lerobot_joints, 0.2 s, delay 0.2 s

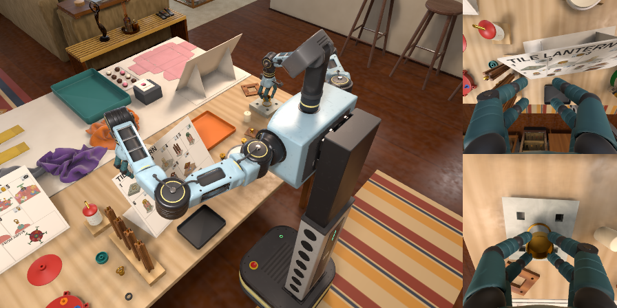R joints 84 56 -105 68 -86 69 100, 548 -417 78, 0 0 -100, -3 100 0, 22, tips 19 -19 130, 19 19 130, -19 19 130, -19 -20 131. L joints 100 83 -84 97 -87 105 -76, 436 461 302, 0 0 -100, 0 -100 0, 36, tips 19 26 131, 19 -26 131, -19 -26 131, -19 26 131. Torso joints 741. Base. Camera -331 764 1157, 48 -49 -72, -72 -69 -1
{"right_j1.pos": 84.3, "right_j2.pos": 55.7, "right_j3.pos": -105.4, "right_j4.pos": 67.7, "right_j5.pos": -85.5, "right_j6.pos": 69.2, "right_j7.pos": 100.2, "right_grip.pos": 20, "right_thumb_x.pos": 19.0, "right_thumb_y.pos": -19.1, "right_thumb_z.pos": 130.2, "right_index_x.pos": 18.6, "right_index_y.pos": 19.2, "right_index_z.pos": 130.4, "right_middle_x.pos": -18.6, "right_middle_y.pos": 19.4, "right_middle_z.pos": 130.4, "right_ring_x.pos": -18.6, "right_ring_y.pos": -19.8, "right_ring_z.pos": 130.5, "left_j1.pos": 99.8, "left_j2.pos": 83.4, "left_j3.pos": -83.7, "left_j4.pos": 97.1, "left_j5.pos": -87.1, "left_j6.pos": 105.1, "left_j7.pos": -75.9, "left_grip.pos": 32, "left_thumb_x.pos": 18.6, "left_thumb_y.pos": 26.0, "left_thumb_z.pos": 131.2, "left_index_x.pos": 18.6, "left_index_y.pos": -25.9, "left_index_z.pos": 131.0, "left_middle_x.pos": -18.6, "left_middle_y.pos": -25.9, "left_middle_z.pos": 131.0, "left_ring_x.pos": -18.6, "left_ring_y.pos": 25.9, "left_ring_z.pos": 131.0, "t1.pos": 741.3, "forward.pos": 0.0, "left.pos": 0.0, "turn_left.pos": 0.0}

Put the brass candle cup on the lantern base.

{"right_j1.pos": 83.8, "right_j2.pos": 55.5, "right_j3.pos": -105.5, "right_j4.pos": 67.4, "right_j5.pos": -85.6, "right_j6.pos": 68.6, "right_j7.pos": 100.2, "right_grip.pos": 6, "right_thumb_x.pos": 18.6, "right_thumb_y.pos": -8.9, "right_thumb_z.pos": 127.0, "right_index_x.pos": 20.6, "right_index_y.pos": 2.2, "right_index_z.pos": 123.4, "right_middle_x.pos": -16.6, "right_middle_y.pos": 1.4, "right_middle_z.pos": 123.5, "right_ring_x.pos": -16.6, "right_ring_y.pos": -0.8, "right_ring_z.pos": 123.5, "left_j1.pos": 99.8, "left_j2.pos": 83.4, "left_j3.pos": -83.7, "left_j4.pos": 97.1, "left_j5.pos": -87.1, "left_j6.pos": 105.1, "left_j7.pos": -75.9, "left_grip.pos": 32, "left_thumb_x.pos": 18.6, "left_thumb_y.pos": 26.2, "left_thumb_z.pos": 131.2, "left_index_x.pos": 18.6, "left_index_y.pos": -25.7, "left_index_z.pos": 131.2, "left_middle_x.pos": -18.6, "left_middle_y.pos": -25.7, "left_middle_z.pos": 131.2, "left_ring_x.pos": -18.6, "left_ring_y.pos": 25.7, "left_ring_z.pos": 131.2, "t1.pos": 741.3, "forward.pos": 0.0, "left.pos": 0.0, "turn_left.pos": 0.0}
